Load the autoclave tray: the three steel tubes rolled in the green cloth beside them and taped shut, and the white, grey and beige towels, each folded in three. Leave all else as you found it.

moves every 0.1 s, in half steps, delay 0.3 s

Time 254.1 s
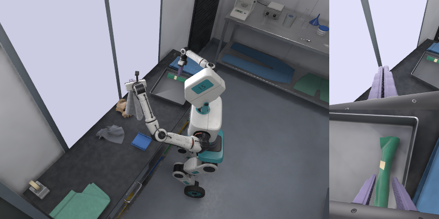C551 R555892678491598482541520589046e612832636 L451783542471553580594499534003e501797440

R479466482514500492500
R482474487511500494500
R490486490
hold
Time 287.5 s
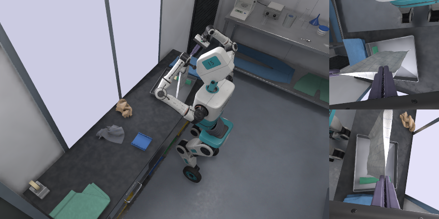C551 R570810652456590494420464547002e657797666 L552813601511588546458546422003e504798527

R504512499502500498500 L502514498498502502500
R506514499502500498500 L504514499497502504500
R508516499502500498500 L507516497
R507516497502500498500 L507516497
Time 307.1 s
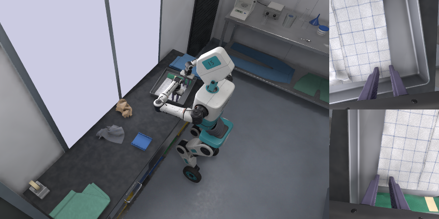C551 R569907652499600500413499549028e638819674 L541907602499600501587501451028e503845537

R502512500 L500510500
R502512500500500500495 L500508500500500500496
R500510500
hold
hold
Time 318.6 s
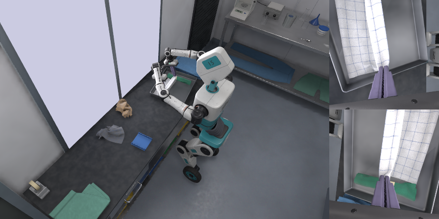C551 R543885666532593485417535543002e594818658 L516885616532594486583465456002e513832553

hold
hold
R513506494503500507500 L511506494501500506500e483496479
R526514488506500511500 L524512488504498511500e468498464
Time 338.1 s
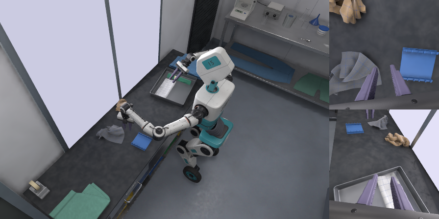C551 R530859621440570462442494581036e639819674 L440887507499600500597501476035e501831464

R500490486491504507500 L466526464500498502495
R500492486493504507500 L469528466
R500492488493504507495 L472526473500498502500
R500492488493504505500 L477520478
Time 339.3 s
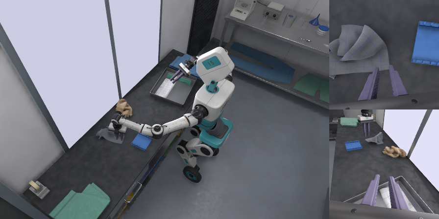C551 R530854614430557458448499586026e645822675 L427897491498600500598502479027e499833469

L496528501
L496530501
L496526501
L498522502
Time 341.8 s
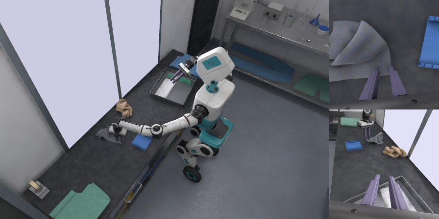C551 R530854614430557458448499586026e645822675 L426908492499600500598501479024e498836471

hold
hold
L496508501500500502496
hold
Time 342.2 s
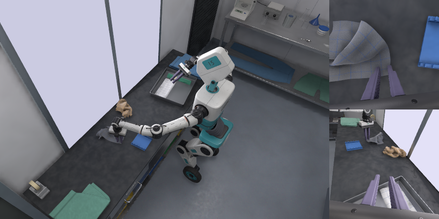C551 R530854614430557458448499586026e645822675 L426908492499600500598501479020e498836471

hold
hold
L496506501500500500495
hold
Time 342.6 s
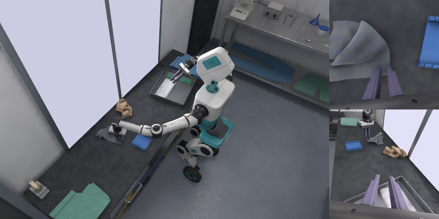C551 R530854614430557458448499586026e645822675 L425908492499600500598501479017e498837471

hold
L496508501502500502500
L496508501502500502497
hold
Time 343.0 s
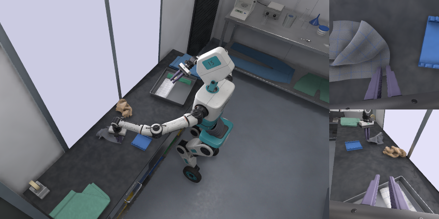C551 R530854614430557458448499586026e645822675 L425908492500600500598500479012e498837472

L496506501
hold
L496508501500500502497
hold
L496506501500500500505
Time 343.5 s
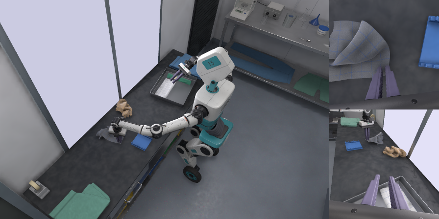C551 R530854614430557458448499586026e645822675 L425908492499600501598501479009e498837472

hold
L496508501500500500495
hold
hold
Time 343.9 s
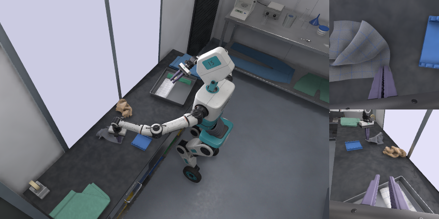C551 R530854614430557458448499586026e645822675 L425908492499600500598501479002e498837472

hold
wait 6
L498498500
L496494499502500502515
L498494500
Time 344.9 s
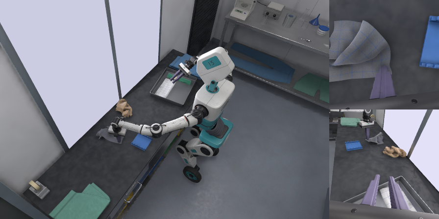C551 R530854614430557458448499586026e645822675 L425908492499600500598501479000e498837473

hold
hold
L498500500500500500516
hold
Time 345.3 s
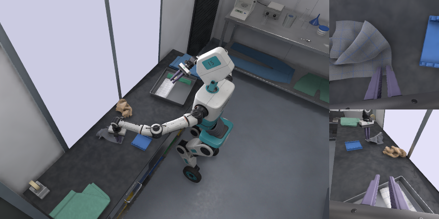C551 R530854614430557458448499586026e645822675 L424907492498600501598502479015e498836472

hold
L500504502
L500506502
L500508500
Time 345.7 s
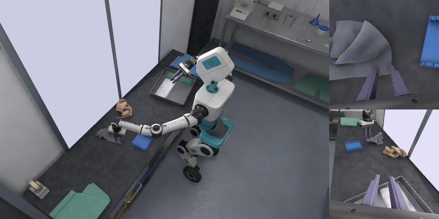C551 R530854614430557458448499586026e645822675 L424907492498600501598502479031e498836472

L500508500
hold
hold
hold
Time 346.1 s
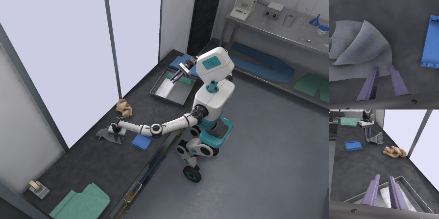C551 R530854614430557458448499586026e645822675 L424908492498600501598502479031e498837472

L500508500
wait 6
L500510500500500500497
hold
L500508500500500500496
hold
L498508500500500502496
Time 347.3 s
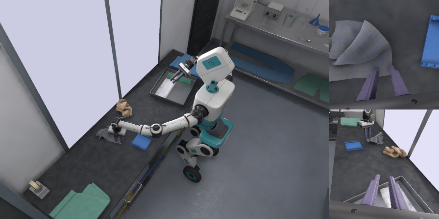C551 R530854614430557458448499586026e645822675 L424908492498600501598502479031e498837472

hold
L496510499500500502496
hold
L496510501502500502496
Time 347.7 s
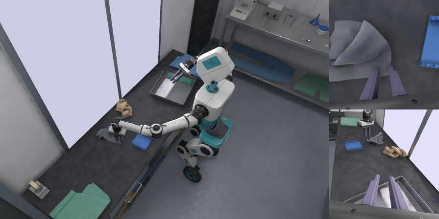C551 R530854614430557458448499586026e645822675 L425908492499600500598501479024e498837472

hold
L494510501500500502496
hold
L494508501500500502495
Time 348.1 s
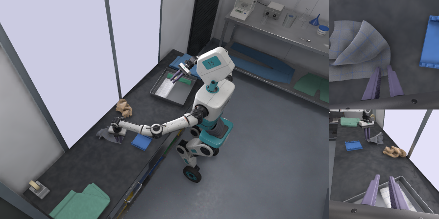C551 R530854614430557458448499586026e645822675 L425908492498600501598502479018e498837472

hold
L494510501502500502497
hold
L496510501500500502497
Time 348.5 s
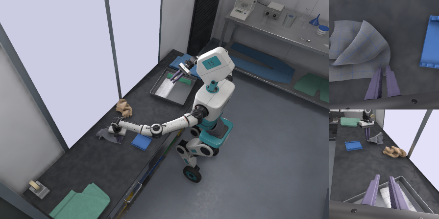C551 R530854614430557458448499586026e645822675 L425908492499600500598501479011e498837472

hold
hold
hold
hold
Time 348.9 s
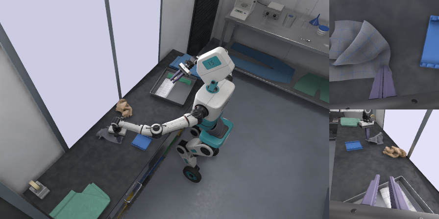C551 R530854614430557458448499586026e645822675 L424908492498600500598502479000e498837472

hold
hold
L496510501
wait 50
L496496499
L496490499502500502518
L504490499
L513490498500500500536
L519494495500500500500
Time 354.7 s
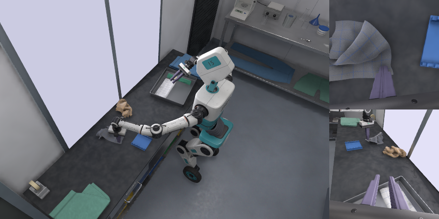C551 R529854614430557458448500586026e645822675 L424907492498600500598502479000e498837472

L523498494
L523504494
L519510497
L511514498
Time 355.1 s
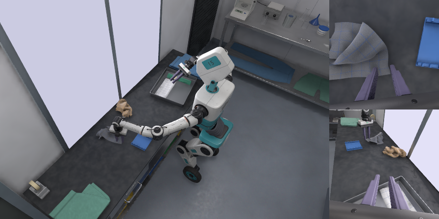C551 R529854614430557458448500586026e645822675 L427906491497600501598503479036e500836468

L502514498
L500510500
L500508500
L500508500
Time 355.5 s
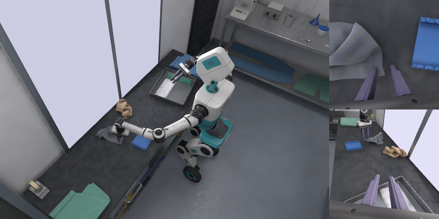C551 R530854614430557458448499586026e645822675 L430908491497600501598503479036e502836463

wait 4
L500506500500500498496
L498506502
L496506501500500500491
L494506501
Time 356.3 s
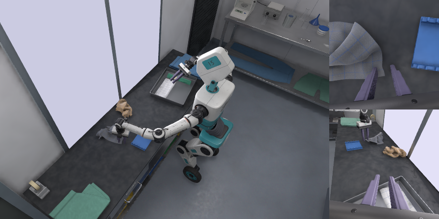C551 R530854614430557458448499586026e645822675 L430908491497600501598503479036e502836463

L494506501500500500487
L496506501
L496506501500500498496
L494508501
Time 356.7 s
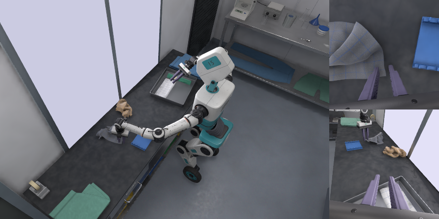C551 R530854614430557458448499586026e645822675 L429908491497600501598504479023e502837464

L496508501498500500495
L494508501
L494508501500500498496
L494506501
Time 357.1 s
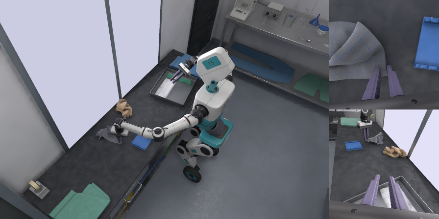C551 R530854614430557458448499586026e645822675 L428908491497600501598503479014e501837465

L492508501500500500494
L491508503
L491506503
L489508502
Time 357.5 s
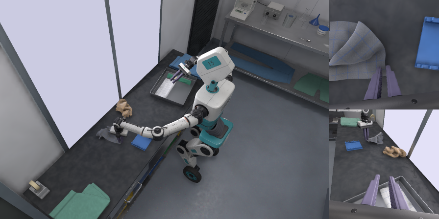C551 R530854614430557458448499586026e645822675 L428908491498600501598502479008e500837467

L491508503
L493506503
hold
hold
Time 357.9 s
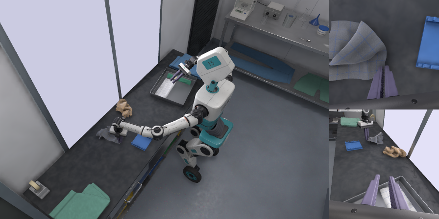C551 R530854614430557458448499586026e645822675 L427908491498600501598502479005e499837468

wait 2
L498494502500502502507
L496486501500502502514
L496484499500498502500
L500488500500492500522
L500494498500486500500
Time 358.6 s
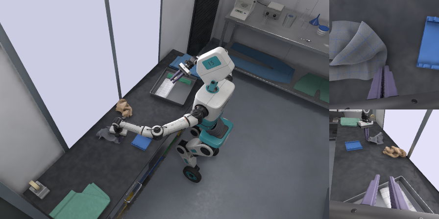C551 R530854614430557458448499586026e645822675 L427907492498600500598502479003e499837468

L500496498500480500507
L501494496500474500500
L501494496500472498507
L500496498502468498500
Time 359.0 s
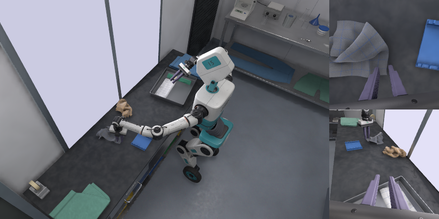C551 R530854614430557458448499586026e645822675 L426905492497600500599503484025e499836468

L500498498502464498507
L503498496500464500500
L503498496500464500506
L503498496500466498500
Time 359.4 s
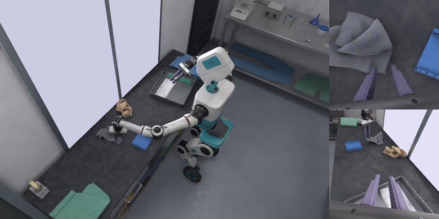C551 R530854614430557458448499586026e645822675 L426904491498600500600502506039e499836468

L500498498500468498507
L500498500500470498500
L500498498500474500507
L500498498500480500500
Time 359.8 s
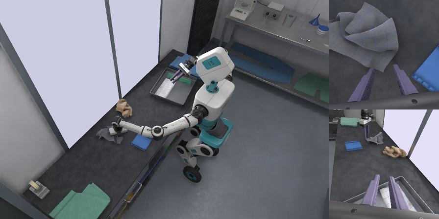C551 R530854614430557458448499586026e645822675 L427903490498600500595501533052e500836468

L500500498500484500500
hold
hold
L500500498
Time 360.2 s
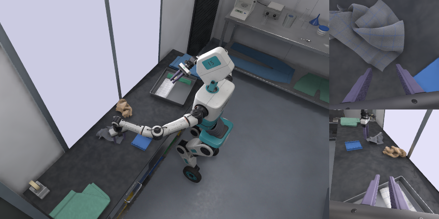C551 R530854614430557458448499586026e645822675 L427903490499600500586501551066e500836468

hold
hold
hold
L500500502
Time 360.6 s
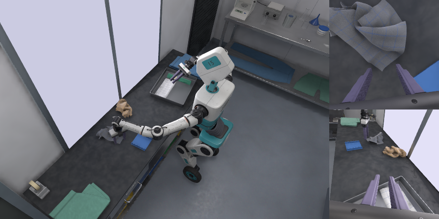C551 R530854614430557458448499586026e645822675 L427903490499600500584501554066e500836468

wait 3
L494504501500504498503
L489510502500508498504
L489512504498510498500
L491512503498508500500
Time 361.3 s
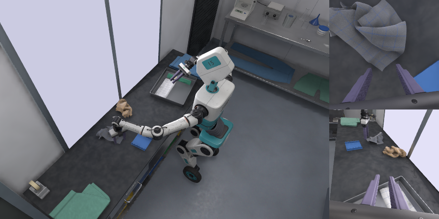C551 R530854614430557458448499586026e645822675 L427903490499600500585501553066e500836468

L494512501
L498514500500502500500
L500512500
L500508500
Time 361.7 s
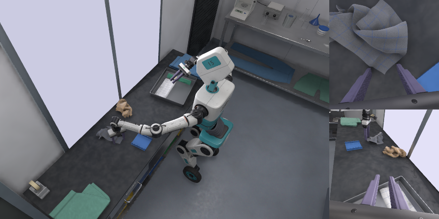C551 R530854614430557458448499586026e645822675 L425905490500600500588500548070e497837473

L500504500
hold
hold
hold
